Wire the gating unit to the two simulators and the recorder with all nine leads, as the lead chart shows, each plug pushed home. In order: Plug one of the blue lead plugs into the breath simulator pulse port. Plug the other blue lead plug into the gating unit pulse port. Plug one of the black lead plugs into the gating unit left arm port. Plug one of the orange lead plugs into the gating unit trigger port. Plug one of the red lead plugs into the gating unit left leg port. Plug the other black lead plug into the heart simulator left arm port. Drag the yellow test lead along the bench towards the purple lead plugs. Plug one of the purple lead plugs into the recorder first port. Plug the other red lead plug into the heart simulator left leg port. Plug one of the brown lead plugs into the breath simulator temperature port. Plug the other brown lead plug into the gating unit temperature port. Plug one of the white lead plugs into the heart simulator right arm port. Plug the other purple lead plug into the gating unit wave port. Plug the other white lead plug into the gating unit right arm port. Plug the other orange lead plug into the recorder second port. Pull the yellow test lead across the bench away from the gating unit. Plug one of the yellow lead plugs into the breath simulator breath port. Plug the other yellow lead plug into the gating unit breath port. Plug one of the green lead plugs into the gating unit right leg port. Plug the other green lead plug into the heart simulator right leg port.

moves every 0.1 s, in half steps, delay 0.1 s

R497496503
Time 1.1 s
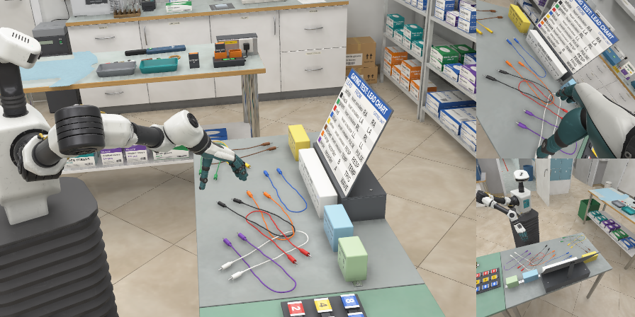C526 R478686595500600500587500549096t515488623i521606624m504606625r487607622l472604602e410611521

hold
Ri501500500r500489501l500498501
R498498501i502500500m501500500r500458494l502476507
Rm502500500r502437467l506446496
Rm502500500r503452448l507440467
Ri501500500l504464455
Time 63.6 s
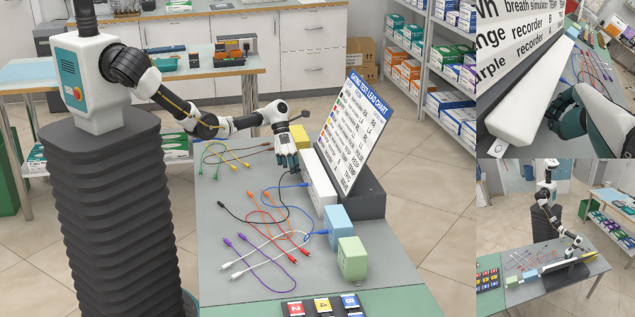C526 R538734697512599501510500400006t514536624i524558626m507555625r490540563l479539557e459679684

R522492510t505529487i497483493m498486493r500500497
R523492512r500500497l500500498
R523494512r500500497l500500498
R519494510
Rt507529487r500501497l500501498
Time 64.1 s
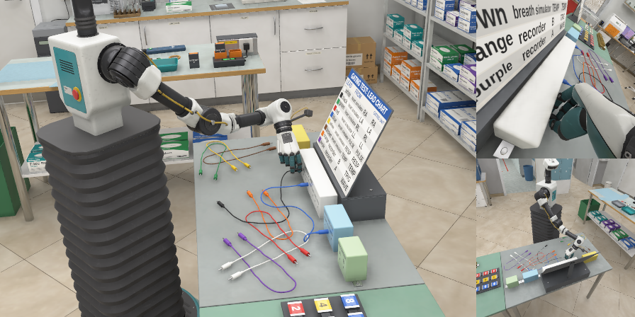C526 R540734697512599500509499400005t511536623i525558626m501555625r490540559l479539554e462676686

hold
hold
R504496505t508527489i496484494m504487493
R496496498t506515495i497492497m504494496r500500503l500500502
R496496498t504500500i498502499m504505499r500499504l500499503
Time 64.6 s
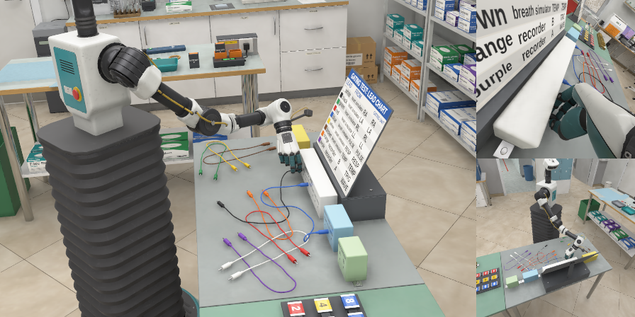C526 R540733697512599501509500400006t512536624i525558626m504555625r490541558l478540553e461678685

R496494501t503493501i499507499m502509500r500499508l500499506
R487476498498494501500t503492501i500507500m501509501
R475460493498486501500t502493501i500505500m501507501r500501503l501500504
R468458488498468501500t500498500i500501500m501502500r500500501
R470468487500452503500
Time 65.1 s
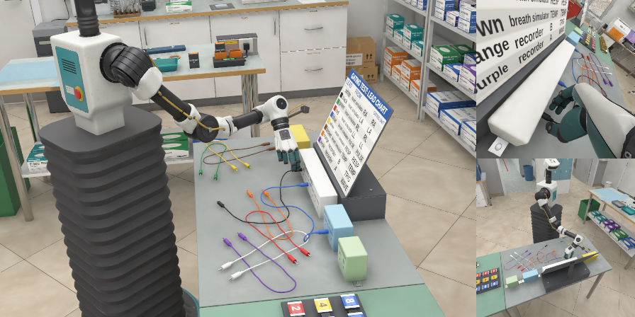C526 R536728696512599502520499402023t515528625i524566625m507566625r490540565l479539559e455684680

R475480487498442504500m500499500
R481486487497438505500
R482488489497438505500
R482488489498438504500
R480490489497438503500
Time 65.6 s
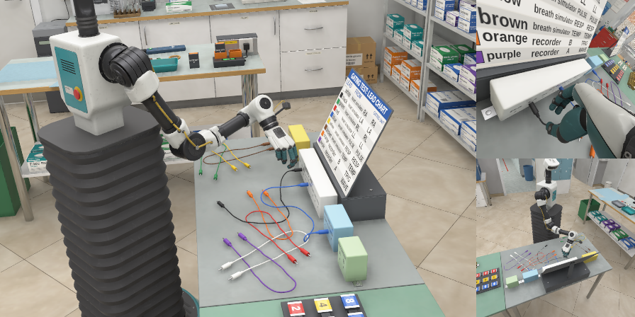C526 R531725693506600505566500425022t515529624i524565625m507565625r490540566l479539560e445693667

R480492489497438503500
R480494489495438504500
R480494489495438504500
R477494488496440501500
R473494487496444501500
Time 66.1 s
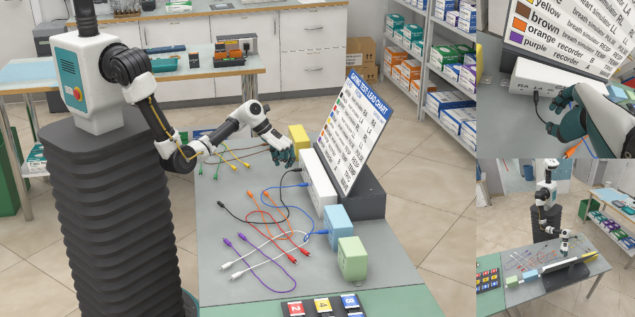C526 R526724690501600503595500470022t515529624i524565625m507565625r490540566l479539560e439696650

R469496482497458500500
R467496481498474501500
R475496487500488500500
R489496496500496500500
hold
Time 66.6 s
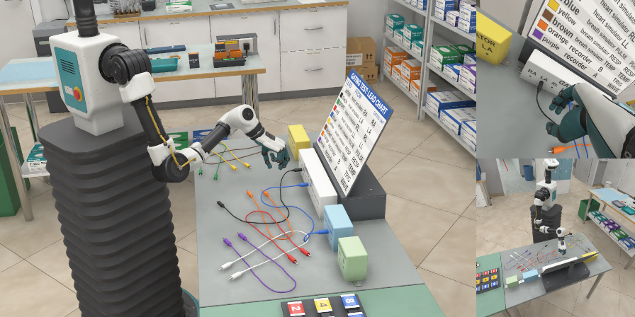C526 R521723686500600501600500491022t515529624i524565625m507565625r490540566l479539560e435696639

hold
hold
hold
R500500500
hold
R500498503
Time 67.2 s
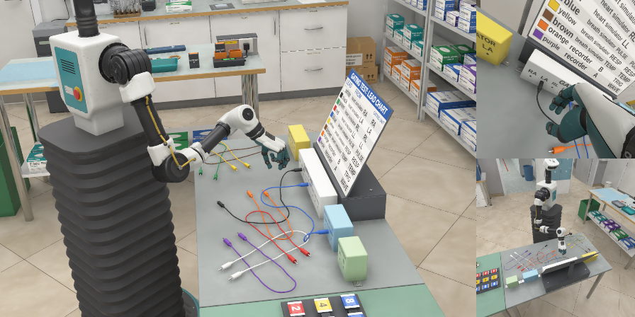C526 R521724686500600501600500491022t515529624i524565625m507565625r490540566l479539560e436696639

hold
hold
hold
B499499495
B496495481
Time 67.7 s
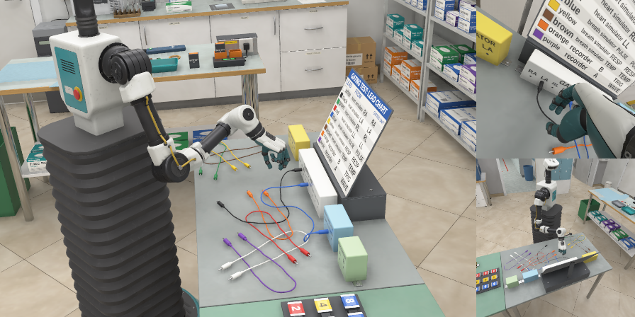C526 R521724686500600501600500491022t515529624i524565625m507565625r490540566l479539560e435696638

B494491466
B493490461
B493491467
B496495482
hold
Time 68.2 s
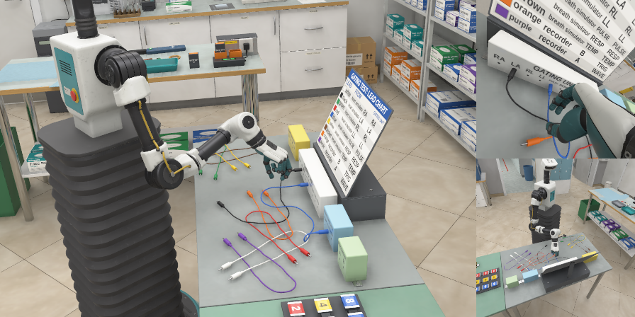C526 R521724664500600502598500480022t515529624i524565625m507565625r490540566l479539560e431696627

hold
hold
hold
hold
hold
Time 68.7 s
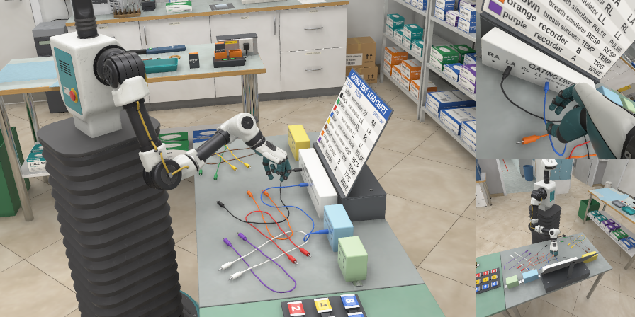C526 R521724665500600501598500479022t515529624i524565625m507565625r490540566l479539560e431696627

hold
hold
hold
hold
R490500498502488499500
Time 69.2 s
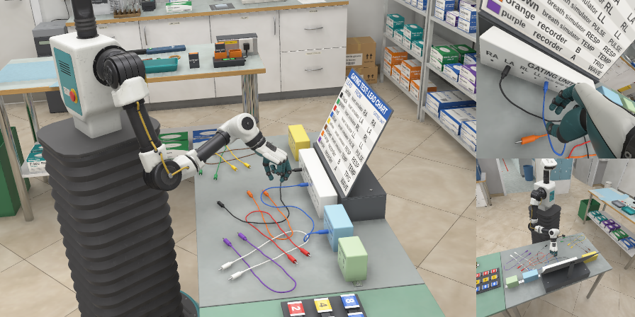C526 R521724665500600501598500479022t515529624i524565625m507565625r490540566l479539560e431696627

R482502495503474500500
R478504490504458499500
R477506491506448500500
R477508491506444500500
R479508494507446502500
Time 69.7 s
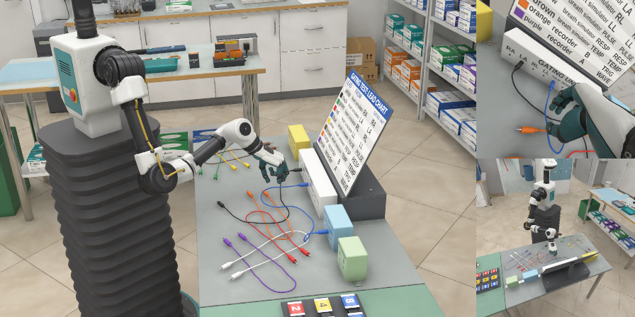C526 R517725663499600504600500510022t515529624i524565625m507565625r490540566l479539560e429689608

R482512497507456502500
R486512499506470500500
R493508501503484500500
hold
hold
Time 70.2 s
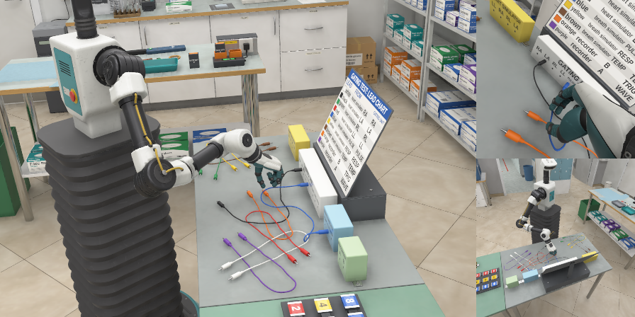C526 R513728662497600507593500537022t515529624i524565625m507565625r490540566l479539560e431682596

R498498501
hold
R496502511
R490510528
R486520536500498500500
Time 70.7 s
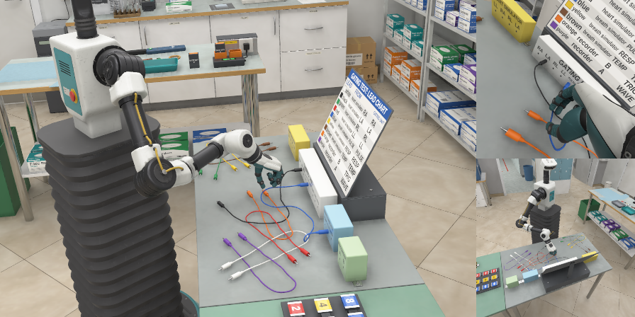C526 R513729663497600508593500537022t515529624i524565625m507565625r490540566l479539560e429685600

R486530533
R493536522
R496534511
R500528503
R498522501
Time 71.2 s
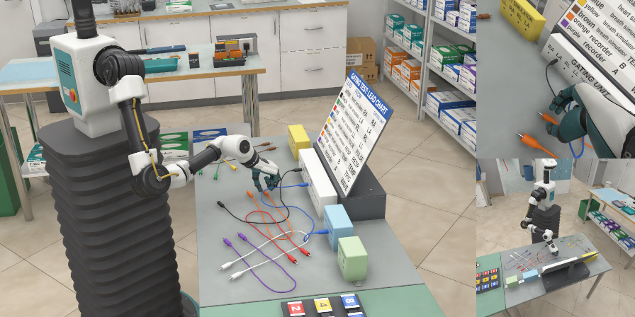C526 R511737668497600507593500538022t515529624i524565625m507565625r490540566l479539560e424691609

R498514501
hold
hold
Rt500505500i500495500m500495500
hold
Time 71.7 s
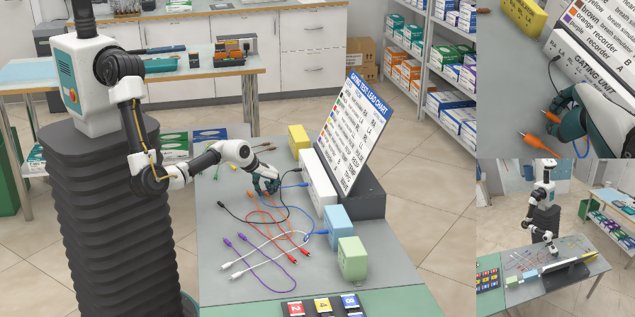C526 R511739668497600508593500538019t515530624i524564625m507564625r490540566l479539560e424692610

Rt500505500i500495500m500495500
Rt500504500i500495500m500496500
Rt500504500i500495500m500496500
Rt500504499i499497499m500499500
Rt501514496i498493498m499494498r500501498l500500498
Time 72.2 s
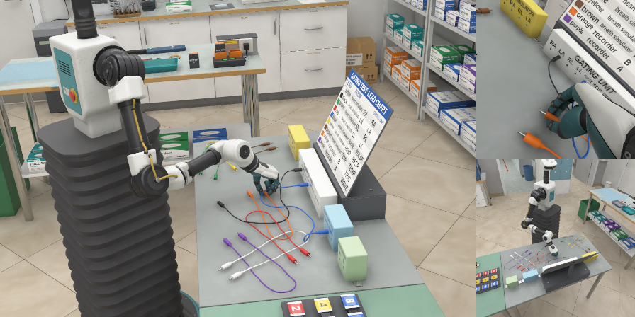C526 R511739668497600508593500538009t515534625i524558626m507558625r490540566l479539560e424692610

Rt502522492i498489496m499490496r500500497
Rt503524490i498487495m499489495l500500497
Rr500500497
Rm499489495r500500497l501500498
R500500503t503523491r500500497l501501498
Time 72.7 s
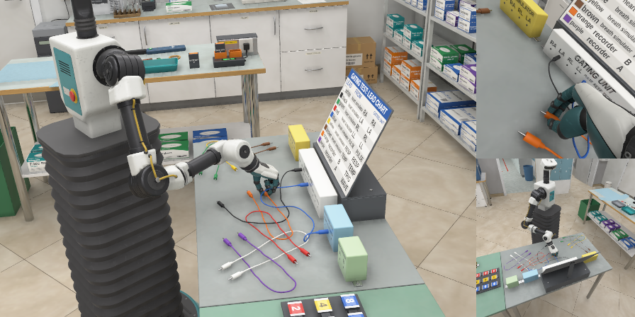C526 R511739668497600508593500538007t515536624i524557626m506558625r491540561l479539556e424692610

Rr500500497l500501498
hold
R498498501r499501498l500500498
R500486500
R503472497500502500500r500501498l500501498
R512456487500508500500
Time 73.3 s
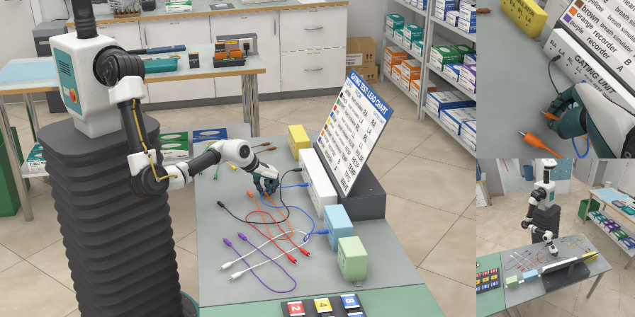C526 R511738668497600508593500538007t515536624i524557625m506558625r490541558l479540553e424691609

R518450479500518500500
R525454471500536500500r499502499l500501499
R526464469500552500500
R526474469500560500500
R523482472497562500500
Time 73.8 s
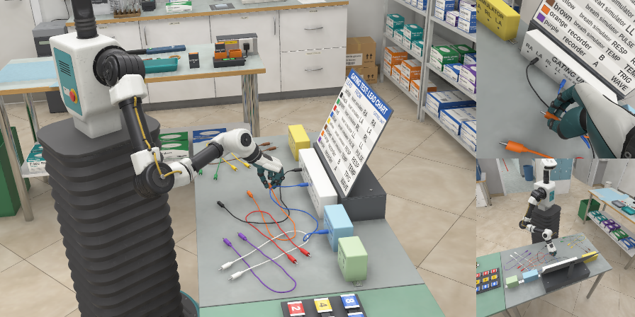C526 R516728661499600509599500511007t515536624i524557625m506558625r490543556l478542551e429689606

R525486473497564500500
R523490475498566501500
R523492475500564500500
R522494473499562498500
R522496473497564500500
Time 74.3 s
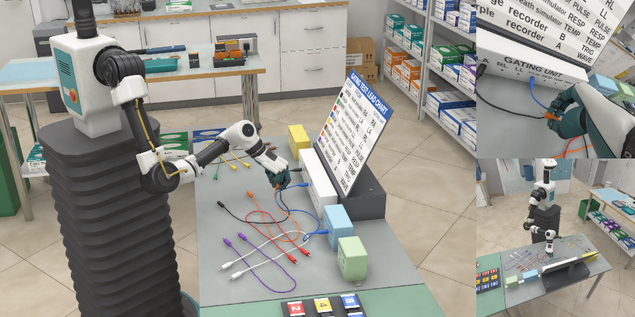C526 R523726654503600508590500457007t515536624i524557625m506558625r490543556l478542551e432693618

R522496476498564501500
R523498477498564501500
R524500476498562501500
R525502473497564500500
R526504472499562498500
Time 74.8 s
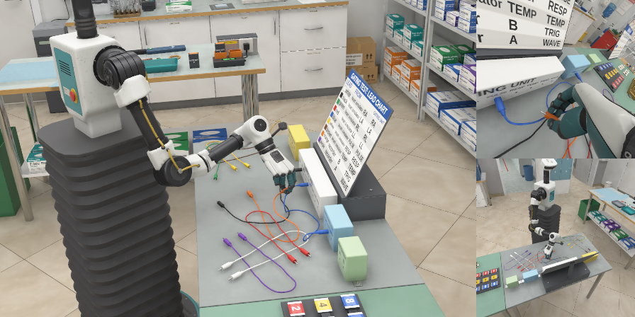C526 R529726647506600505554501416007t515536624i524557625m506557625r490543556l478542551e442693631

R529508472500562500500
R532514472500558500500
R533522477500542500500
R530528482499524498500
R518518490
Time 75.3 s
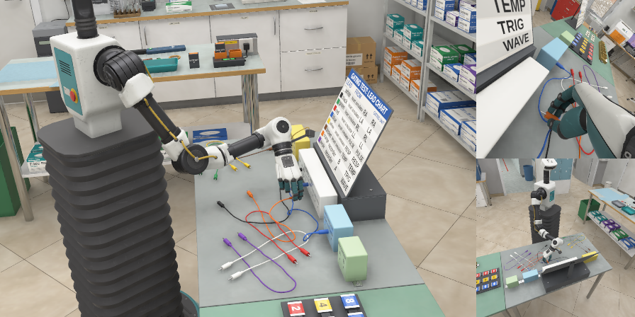C526 R537731641508600501511500401007t515536624i524557625m506557625r490543556l478542551e454687639

R505506496500502500500
R499496498500500500500
hold
hold
hold
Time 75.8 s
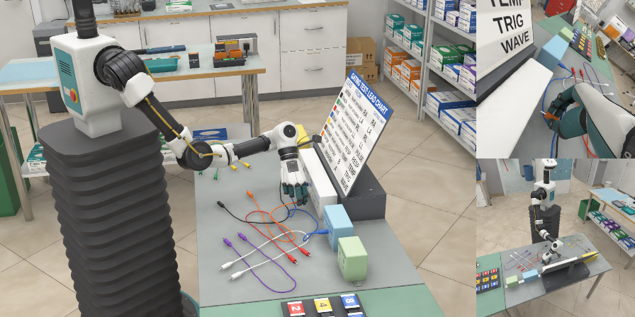C526 R539733640508600501509500400007t515536624i524557625m506557625r490543556l478542551e455687640

hold
R503498503500502500500
R507498502
R510498502
R510496502
R510496502
R510496502
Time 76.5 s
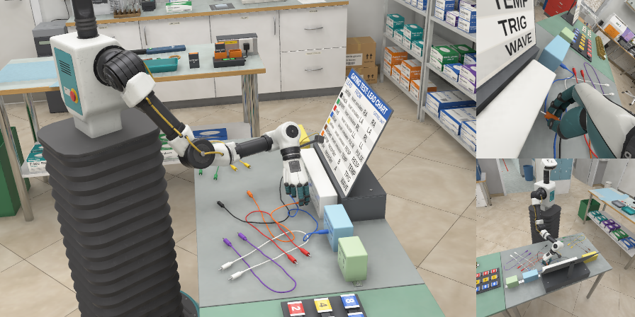C526 R541733640507600501508500400007t515536624i524557625m506557625r490543556l478542551e458685642

R510496502
R511496504
R510496502
R508496503
R510496505
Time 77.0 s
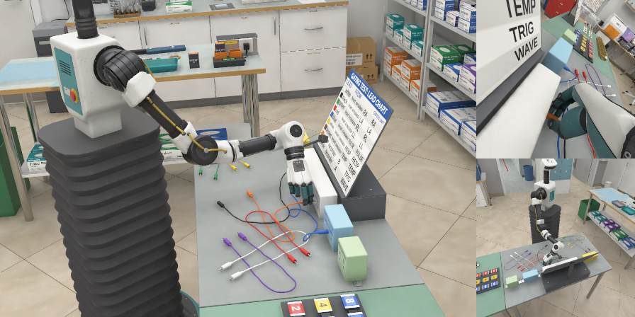C526 R544733640507600501508500400007t515536624i524557625m506557625r490543556l478542551e460684644

R510496505
R510496505
R510496505
R507496505
hold
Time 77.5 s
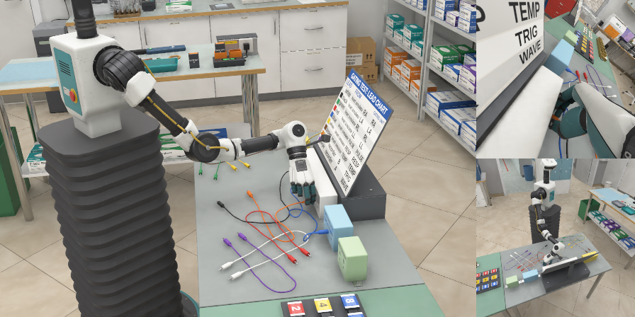C526 R546733640507600500508500400006t514536624i524557625m506558625r490543556l478542551e462682646

R504496505500500497500
hold
hold
R501496504500500500500t504519493i498490496m500491496
R498498501t501507498i499496499m500496499
R491500502500498497500t500499500i500501500m500501500
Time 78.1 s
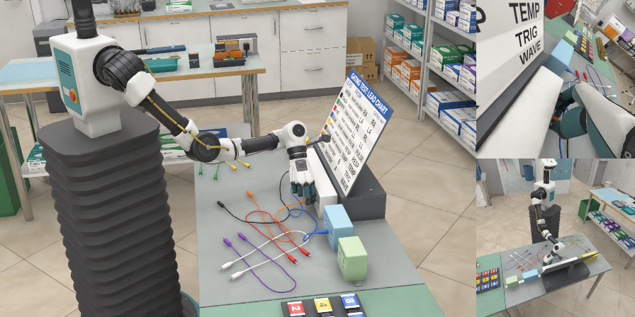C526 R546733640507600500507500400007t514535624i524557626m506558626r490543556l478542551e462682646

R484502500500498494500t500497500i500503500m500503500
R482502500502498493500t500496500i500504500m500504500
R480502499500498494500
Rm500501500
Ri500501500r500499502l500500502
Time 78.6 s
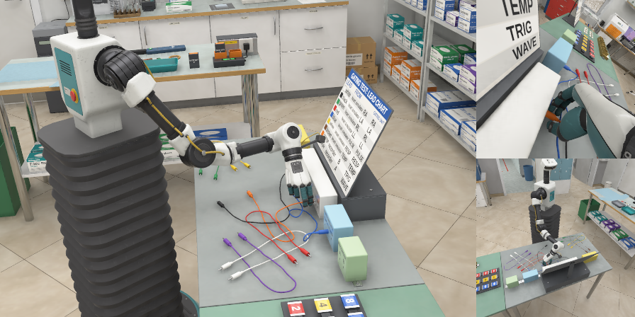C526 R543734640512599501509500400016t514531624i524562626m506562626r490543556l478542551e457686642

Rt501500500r500498506l501498505
Rr500499504l501496504
Rr500500503l501498504
Rr500500502l500500503
R496496501l500501503
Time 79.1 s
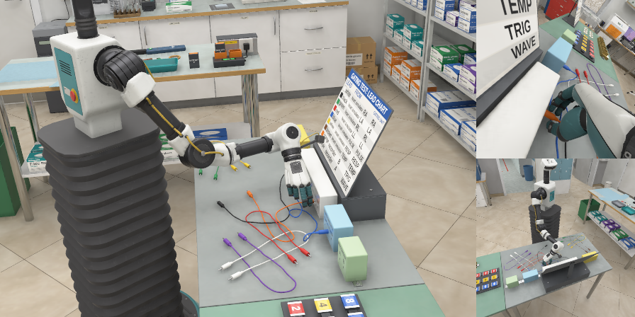C526 R543734640512599501509500400016t515531624i524562626m506562626r490541562l479539557e457686642

R496494501r500500502l500500502
Rr500500502
R497496500r500500502
Rm501500500r500500502l501500501
hold
Rr500499501
R497496500t500505500i500493500m500494500
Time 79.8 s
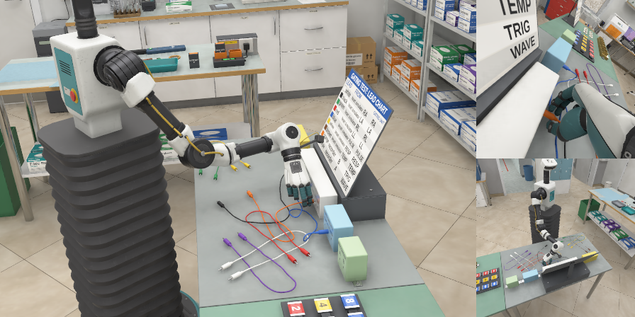C526 R543734640512599501509500400016t515531624i524562626m507562626r490541566l479539560e457686642

hold
Rt500505500i499493499m500494499
Rt500500499i499498499m500494500
Rm500494500
Rt501513496i499492497m499496497r500500499l500500499
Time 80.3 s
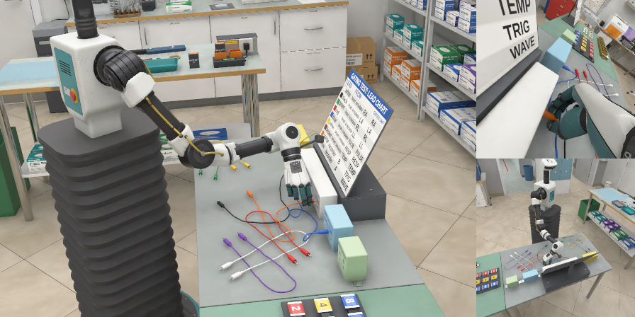C526 R543734640512599501509500400009t515532624i524558626m507554626r490540566l479539560e457686642

Rt503526491i498487495m499493494r500500497l500500497
Rt504534485i496483493m499488492
Rt504532486r500500497l501500497
Ri496482493r500500497
R501498502m496487493l501501498
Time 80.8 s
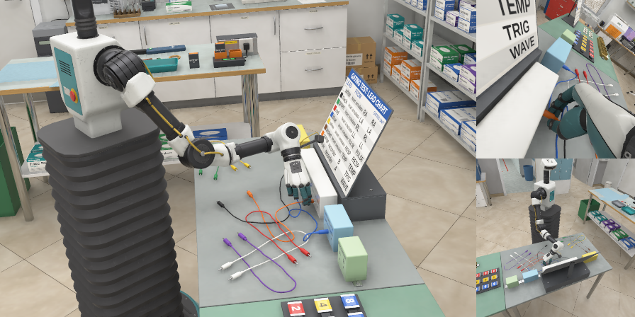C526 R542734640512599501509500400005t515535624i523557626m509554625r490540562l479539556e457686642

R505496503r500500497l500500498
R510496505
R514494509m497486493r500501497l500500498
R518494511
R522494513
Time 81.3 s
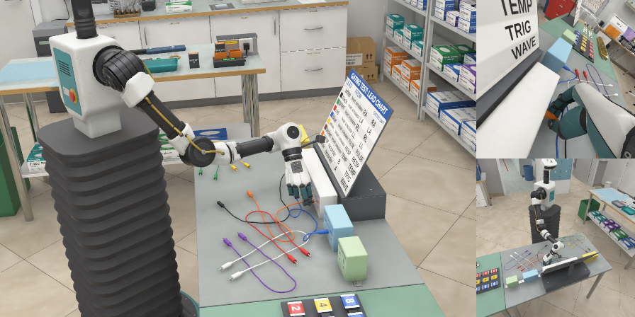C526 R543734640511599500508499400005t514535624i523557626m509554625r490541558l479540553e458685644

R523494512i497481492r500501499l500501498
R523494512
hold
Rm496486492r499501499l500501499
hold
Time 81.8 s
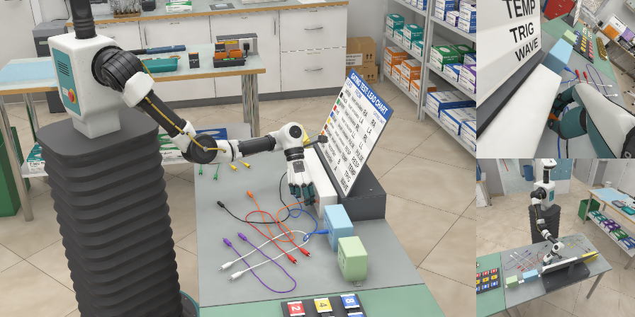C526 R544734640510599500508499400005t514535624i526557626m508555625r490542556l478541551e460684645

hold
hold
R507494508502498499500i495482492m499485492r500501500
R497496503500500500500t505522491i496488495m500492494r500500502l500499501
R496496501t503504498i498501498m500504498r500498506l501499503
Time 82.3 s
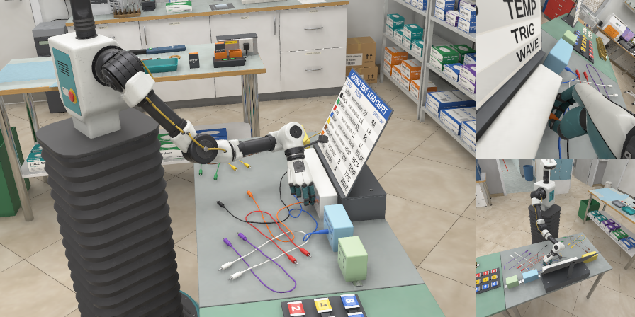C526 R544734640510600500507499400005t513536624i526557626m506555625r490543556l478541551e460684645

R496494498t502491500i498510499m501513500l501498507
R488478484500500500500t502488501i499511500m500513501r500499507l501499505
R478462463500502500500t502487501i499509500
R469458428500512500500t500495500i499504500m500503500r500500502l500500502
R466460400500524500500i499500500r500500501
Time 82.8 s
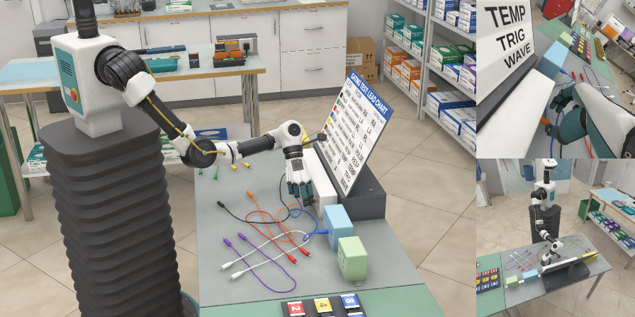C526 R541729633510599499504499400031t515523624i524569625m506569625r490540565l478540557e457685636

R467470386501534502500t500501500i500499500l500500502
R467478380501540502500
R469484379500544503500
R470488377500546503500
R471496382501544502500
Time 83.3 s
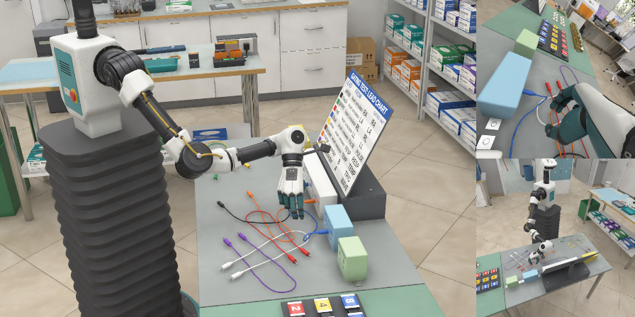C526 R534724603508600497471500404030t515524624i524569625m506569625r490540566l478540559e458676611

R474506388501538502500
R479514412501526502500
R484518439501514502500
R492512473500506500500
hold
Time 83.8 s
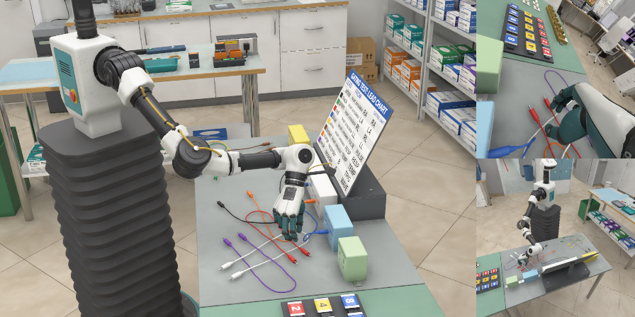C526 R530728583507600497452500412030t515524624i524569625m506569625r490540566l478540559e458669600

hold
R497496503
hold
hold
R513504491
R528512484500502500500
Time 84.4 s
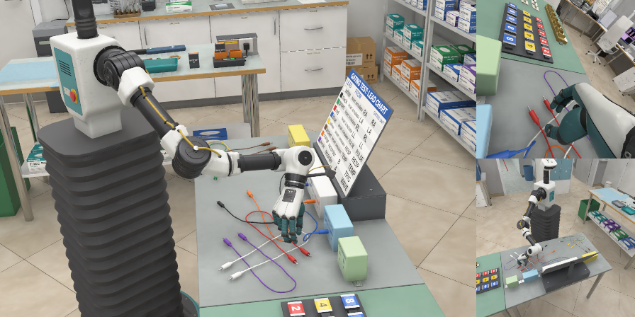C526 R530728583507600496452500412030t515524624i524569625m506569625r490540566l478540559e459669601

R528526484
R521534490
R507534496
R500528500
R496522501
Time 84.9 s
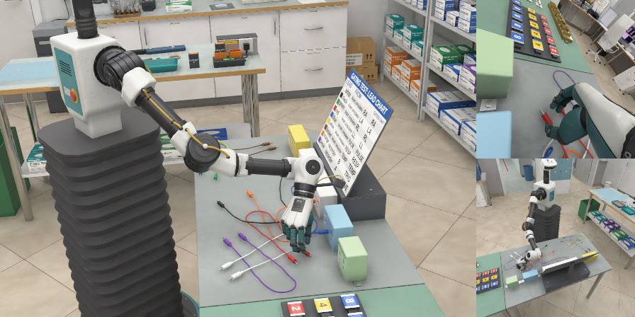C526 R535736580507600497451500413030t515524624i524569625m506569625r490540566l478540559e465672613

R497518503
R497508503
hold
hold
Rt500505500i500495500m500496501
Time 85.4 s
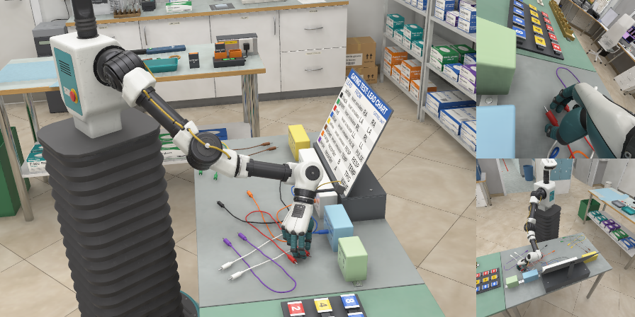C526 R535739580507600496451500413030t515524624i524569625m506569625r490540566l478540559e466672615

hold
R494498502500500500500i500495500m500496500
Rt500504500i500495500m500495500
Ri500495500m500495500
Rt499501500i500494500m500496500
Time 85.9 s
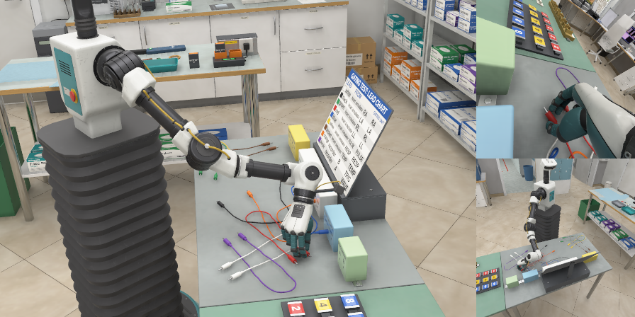C526 R535739580507600496451500413016t515531624i524561626m506562625r490540566l478540559e465672615

Rt500498500i500501500m500495500
Rt500498500
Rm500496501
Rm500496501
Rm500496501
